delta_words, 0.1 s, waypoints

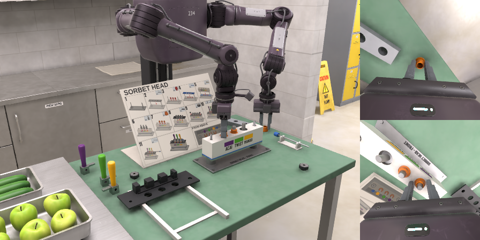R 150 492 1156, 0 100 0, -17 0 -98, 34. L 369 581 1428, 0 100 0, 98 0 -17, 22. Base. Camera 604, -1 36 93, 100 2 0

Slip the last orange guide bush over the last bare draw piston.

R up 10 cw 1 L up 10 tipaway 0 close 13 B500500500
